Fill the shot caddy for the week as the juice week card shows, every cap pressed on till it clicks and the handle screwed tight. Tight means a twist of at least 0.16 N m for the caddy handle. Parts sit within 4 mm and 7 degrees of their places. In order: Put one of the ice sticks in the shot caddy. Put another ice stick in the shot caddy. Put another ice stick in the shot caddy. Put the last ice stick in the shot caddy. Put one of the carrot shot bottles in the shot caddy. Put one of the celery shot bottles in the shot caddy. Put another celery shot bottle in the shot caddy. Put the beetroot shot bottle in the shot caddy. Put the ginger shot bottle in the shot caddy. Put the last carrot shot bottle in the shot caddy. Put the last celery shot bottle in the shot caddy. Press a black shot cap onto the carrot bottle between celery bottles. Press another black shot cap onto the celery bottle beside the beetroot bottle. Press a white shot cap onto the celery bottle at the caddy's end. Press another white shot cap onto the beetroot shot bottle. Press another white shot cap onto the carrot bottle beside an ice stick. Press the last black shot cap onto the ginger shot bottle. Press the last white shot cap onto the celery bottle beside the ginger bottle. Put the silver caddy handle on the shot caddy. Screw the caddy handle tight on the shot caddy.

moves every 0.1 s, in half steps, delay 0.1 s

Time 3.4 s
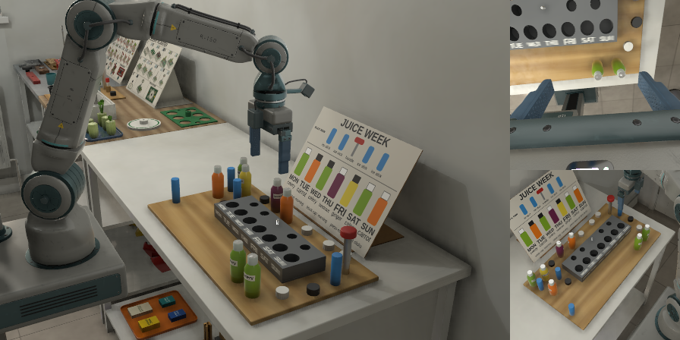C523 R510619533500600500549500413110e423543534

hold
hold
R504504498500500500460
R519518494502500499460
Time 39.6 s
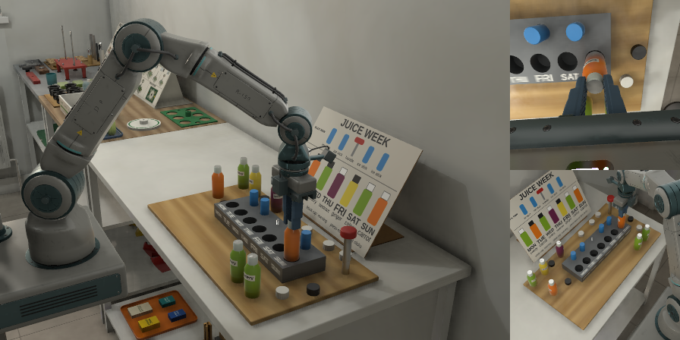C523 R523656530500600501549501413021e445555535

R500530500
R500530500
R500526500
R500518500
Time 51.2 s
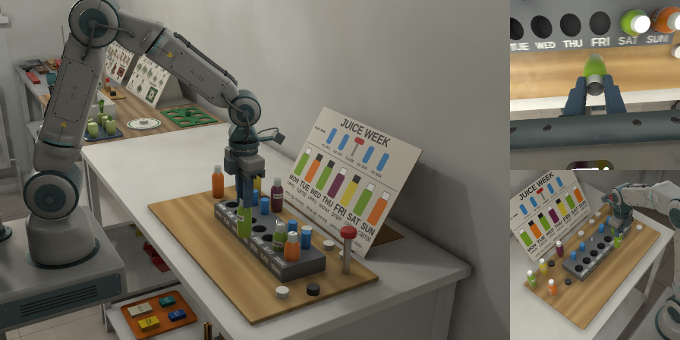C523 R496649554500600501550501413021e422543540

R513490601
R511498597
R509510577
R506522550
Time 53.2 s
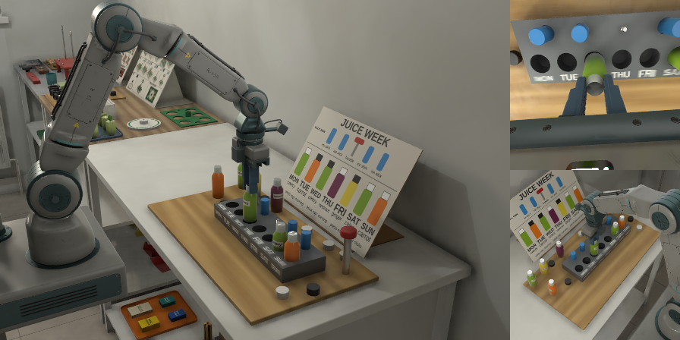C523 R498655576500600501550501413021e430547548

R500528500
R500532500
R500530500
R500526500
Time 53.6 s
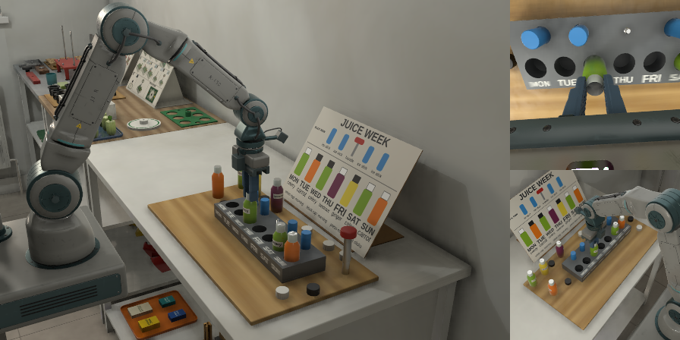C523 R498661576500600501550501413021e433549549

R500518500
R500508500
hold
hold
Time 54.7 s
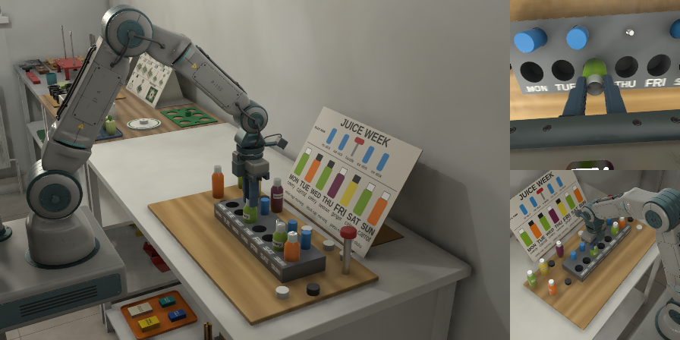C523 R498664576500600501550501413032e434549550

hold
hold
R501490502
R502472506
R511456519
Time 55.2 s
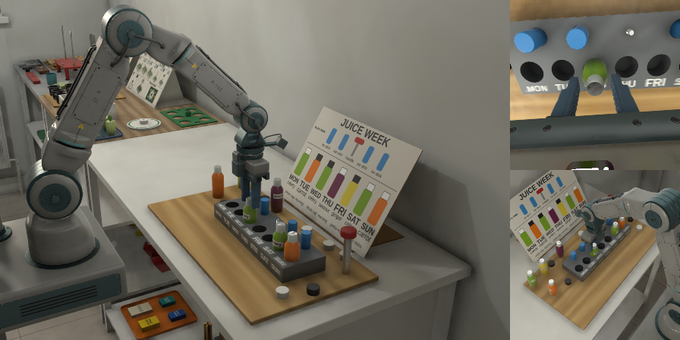C523 R499662576500600500550501413040e433549550

R522452541
R533460562
R542470578
R545478585
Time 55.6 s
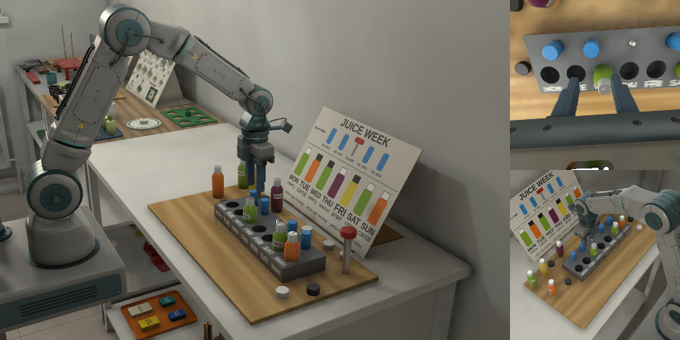C523 R503654583500600501550501413040e433550552

R546486587
R545496585
R543506580
R533516562
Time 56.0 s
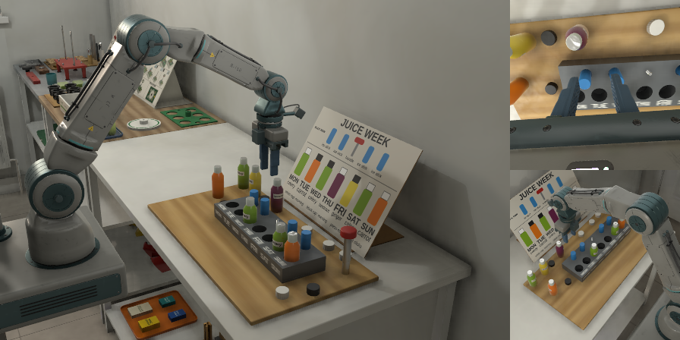C523 R513651603499600500550501413040e444559563

R520524537
R509522516
R504512505501500497500
hold
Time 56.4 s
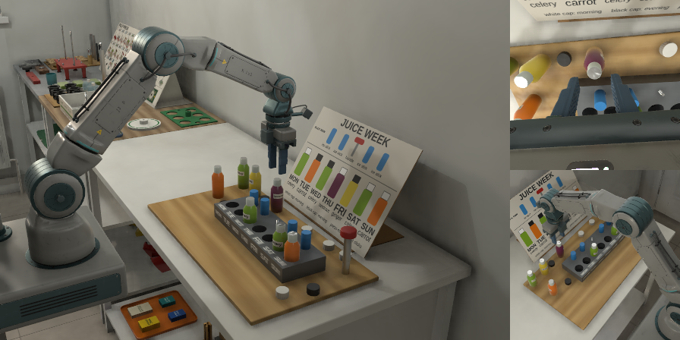C523 R517655610499600500550501413040e447563566

hold
hold
hold
R500510500500500500503
R500522500
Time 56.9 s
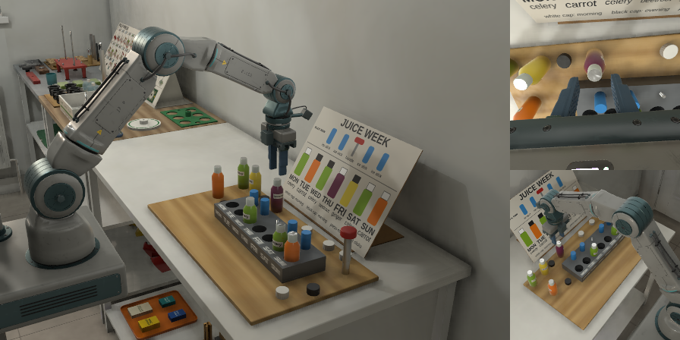C523 R517656610500600501550500413040e447563566

R500534500
R500538500
R499534498
R499526498
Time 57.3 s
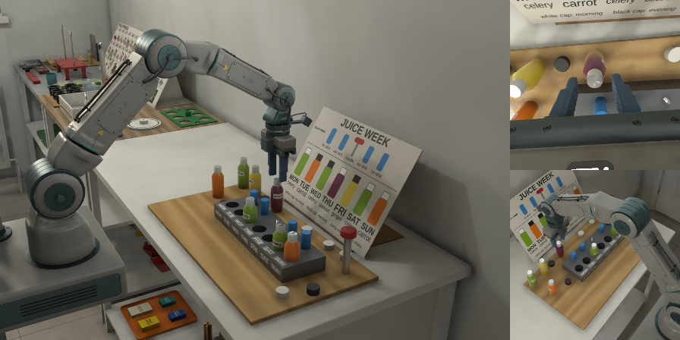C523 R517663610500600501550500413043e449566567

R500512500
hold
hold
hold
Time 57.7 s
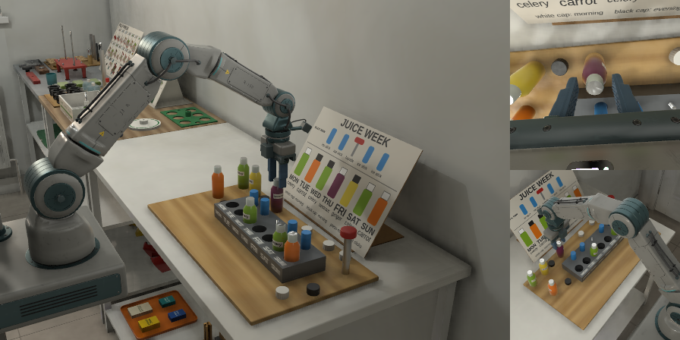C523 R517665610500600501549500413043e450566568

R500500500500500500460
R500500500500500500460
R500500500500500500461
hold
R499486498
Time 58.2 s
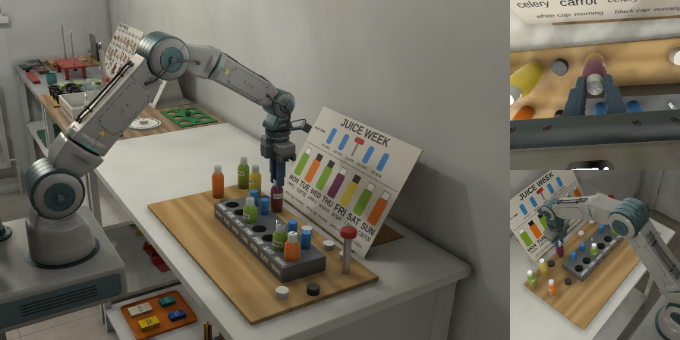C523 R517665610500600501549500413021e450566568

R498464496
R496436485
R489418465
R483414444
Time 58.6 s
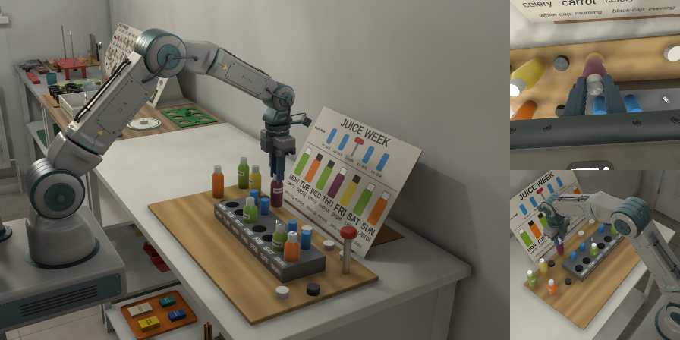C523 R517658609500600501550500413021e447563566

R478420429
R478432418
R475442411
R474452404
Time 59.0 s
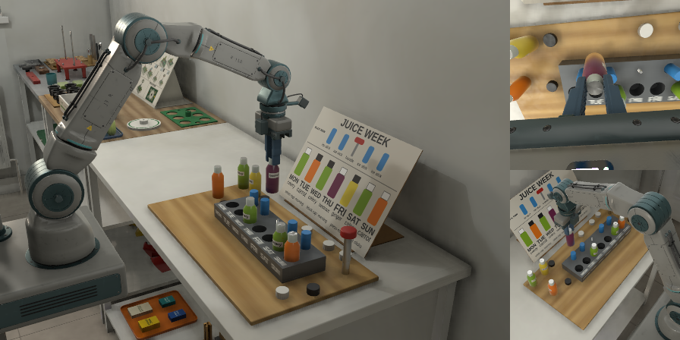C523 R512641593501600501550500413021e436551554

R472464399
R472484403
R474510413
R482540432
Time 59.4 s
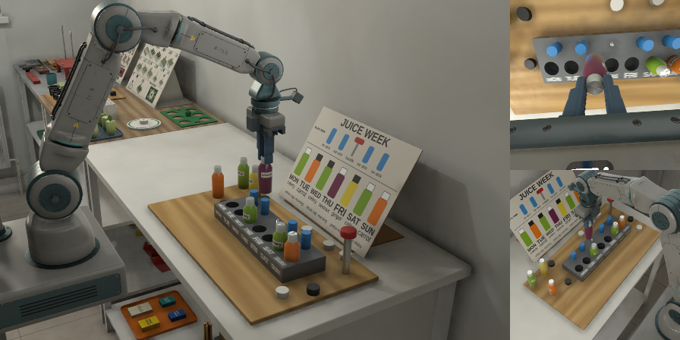C523 R507635574501600501550500413021e427545546

R488568451
R494574470
R497562488
R498540496
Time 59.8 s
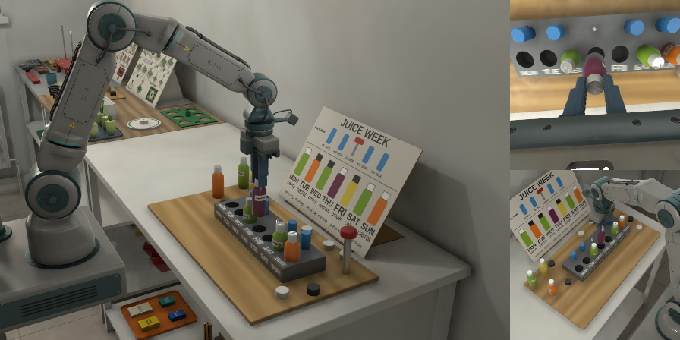C523 R504646565500600501550500413021e428546544

R500518500
hold
hold
hold
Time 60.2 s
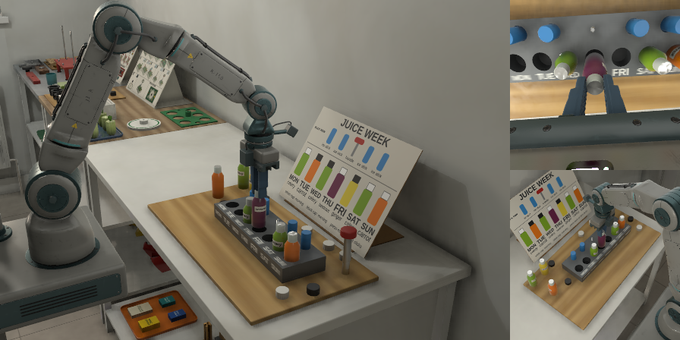C523 R504652564500600500550500413021e430547545

R503506501
R503512501
R503516501501500502500
R500518500
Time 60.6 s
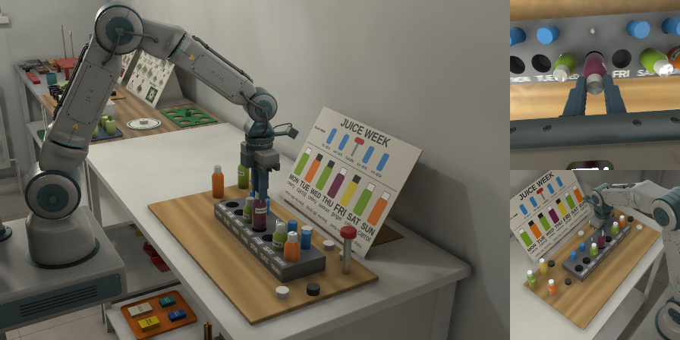C523 R505654565500600501550500413021e432547545

R500522500
R500528500
R500530500
R500532500
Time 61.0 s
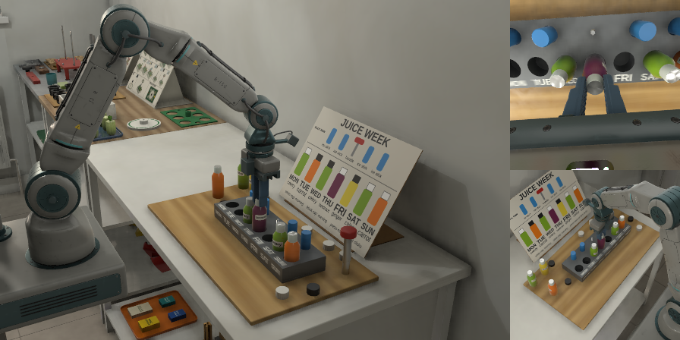C523 R505659565500600501550501413021e435549546

R500526500
R500518500
R500508500
hold
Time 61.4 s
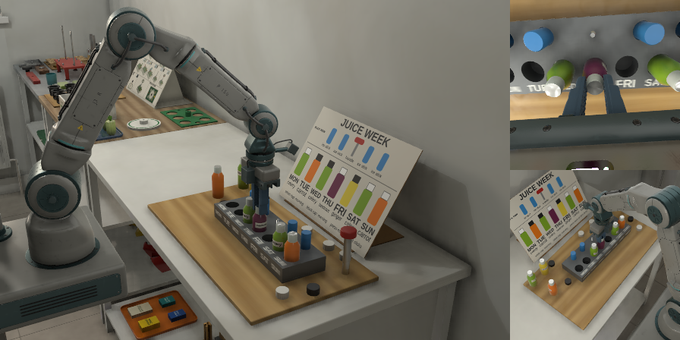C523 R505663565500600501550501413021e437550546

hold
R500504500500500500519
hold
hold
hold
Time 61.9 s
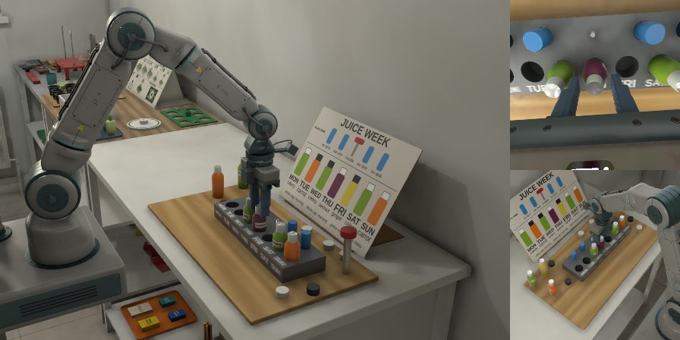C523 R505664565500600501550501413040e437550546

R499486503
R499466509
R498452531
R497452560
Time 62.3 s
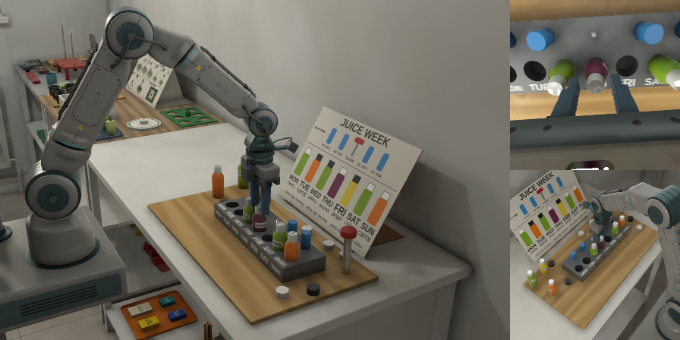C523 R505661565500600501550501413040e435549546

R497460589
R496472602
R495482609
R495488611
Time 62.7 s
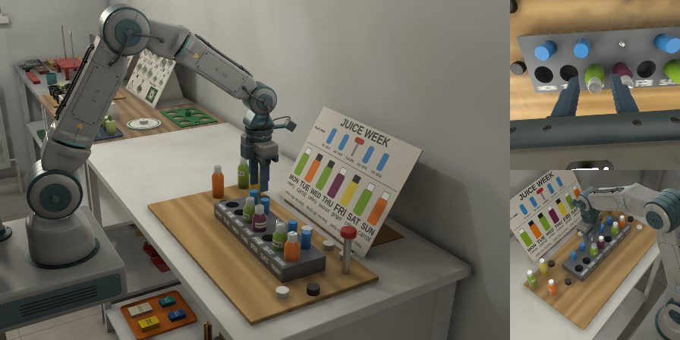C523 R504652584500600501550501413040e433550553

R495492611
R495496611
R495498611
R496500613
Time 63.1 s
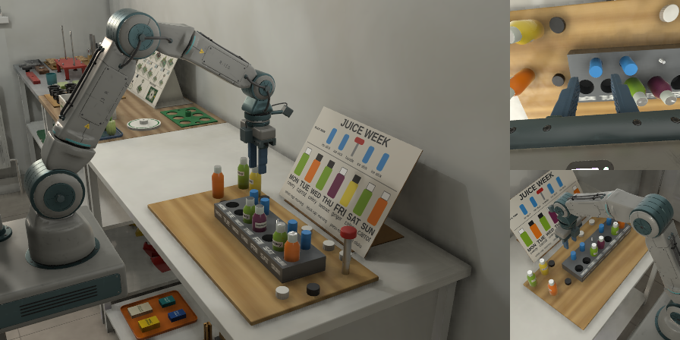C523 R503651607500600500550501413040e437555563

R496506608
R495510605
R496518587
R498524557
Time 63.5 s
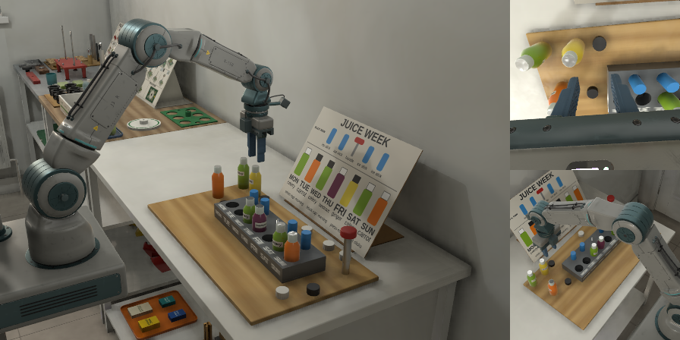C523 R502652626499600500550501413040e440560572

R501524528
hold
hold
hold
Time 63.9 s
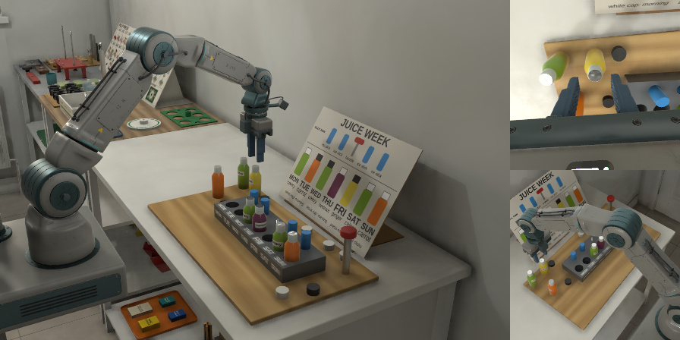C523 R502656634499600501550501413040e442565577

hold
R500500500
R500502500500500500503
R499510498
R499522498
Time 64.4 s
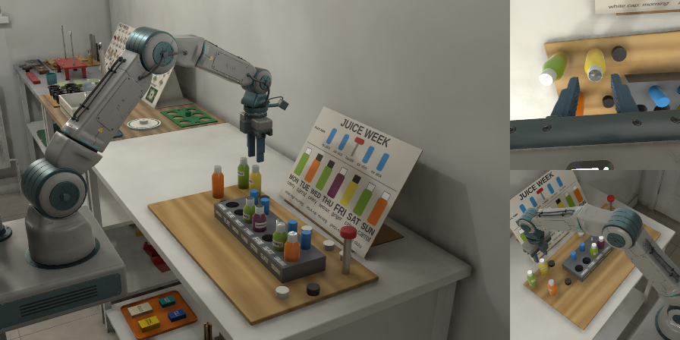C523 R502656634500600501550501413043e442565577

R499532498
R500536500
R500532500
R500526500
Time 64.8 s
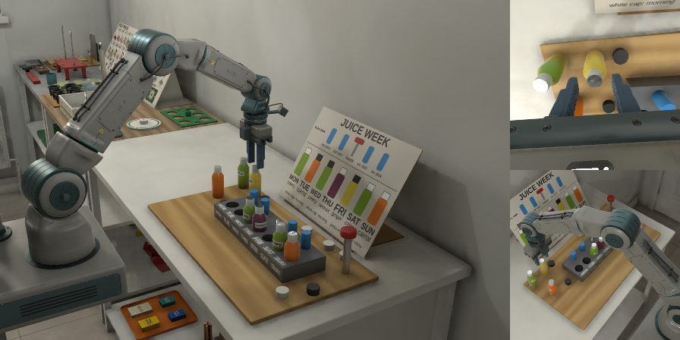C523 R502662634499600501549501413043e443566578

R500514500
hold
hold
R500500500500500500460
R500500500500500500460
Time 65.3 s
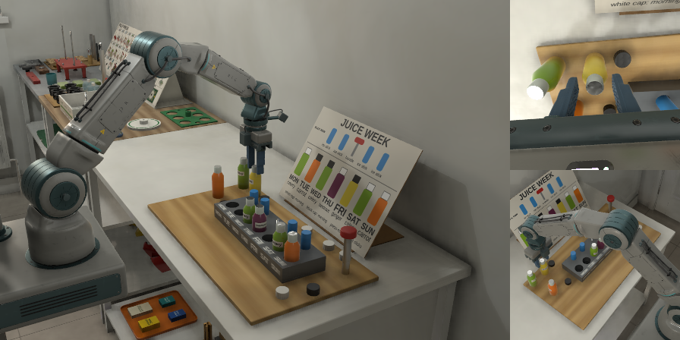C523 R502665634499600501549501413043e444568579

R500500500500500500460
hold
hold
R500500500500500500477
R499496498
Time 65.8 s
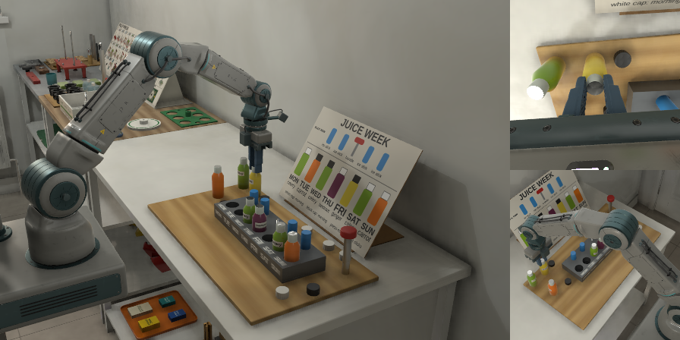C523 R502665634499600501549501413021e444568579

R500476496
R501452487
R505434465
R505428441
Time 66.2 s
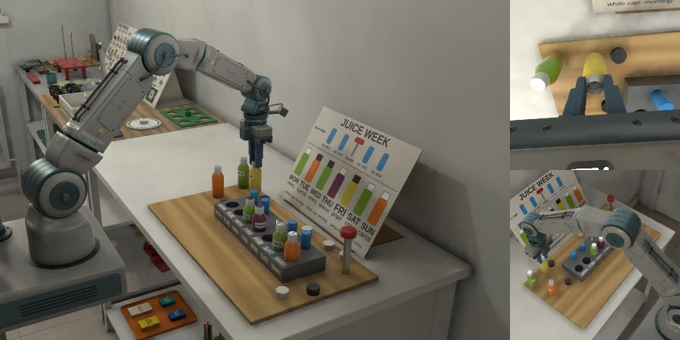C523 R502659632500600501550501413021e442566577

R508432423
R508438412
R510446406
R509450405
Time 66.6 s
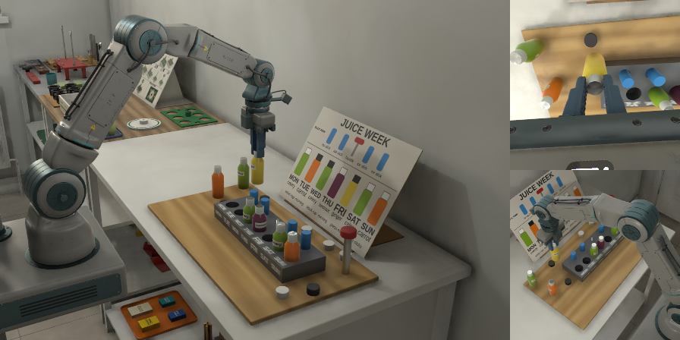C523 R504644614500600501550501413021e436555564

R509454405
R510458402
R511462399
R511466399
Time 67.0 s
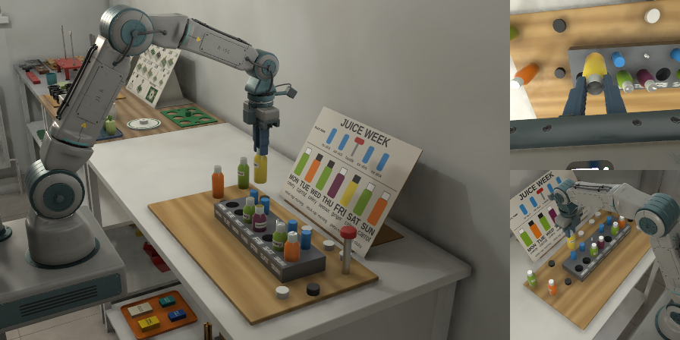C523 R506636597500600501550501413021e432550557

R510472398500502500500
R510478398
R510490396
R510504398
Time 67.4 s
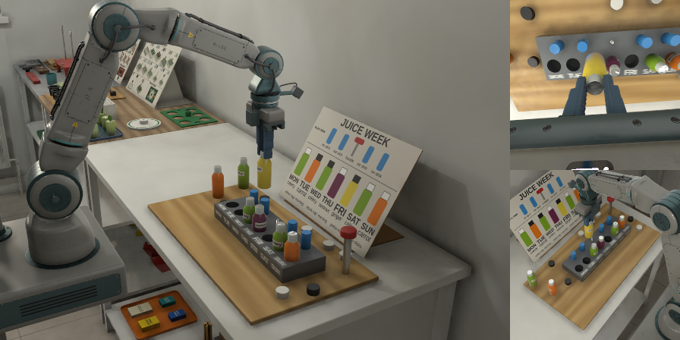C523 R508631573500600501549501413021e427546546

R511528404
R511550415
R508570438
R505580461
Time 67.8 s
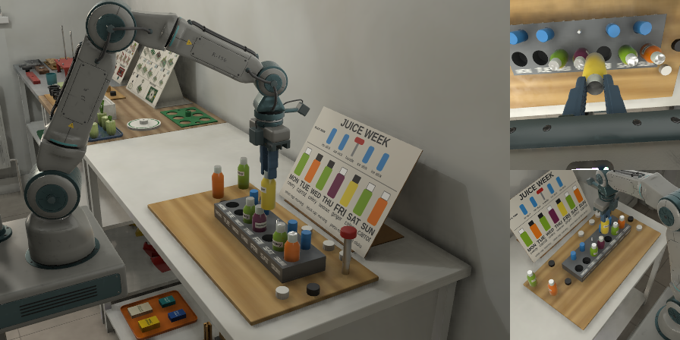C523 R510640555500600501549501413021e430546542

R501570482
R501552493
R499526498
hold
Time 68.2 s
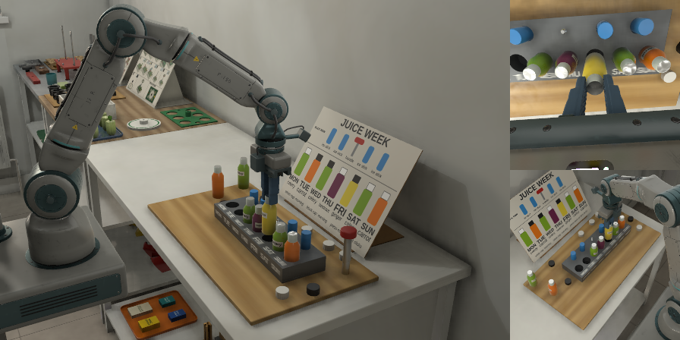C523 R510652553500600501549501413021e434548542

R500498500
hold
R500500500
R500506500
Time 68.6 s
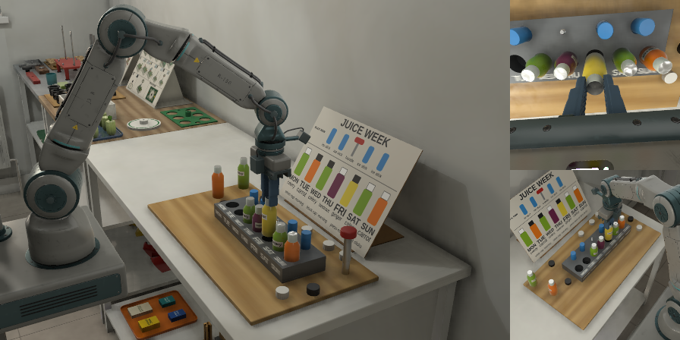C523 R510652553500600501549501413021e434548542

R500512500
R500516500
R500518500
R500522500
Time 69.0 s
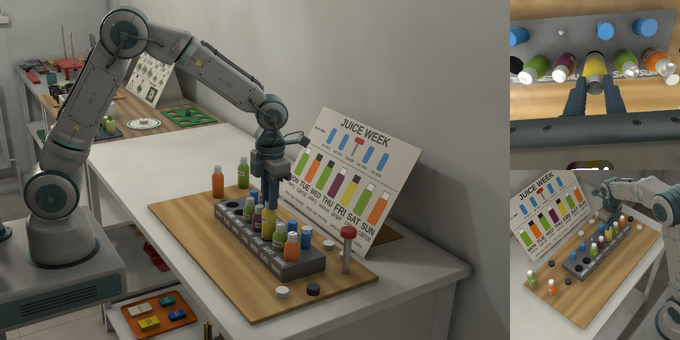C523 R510655553500600501549501413021e436549542

R500526500
R500530500
R500532500
R500526500
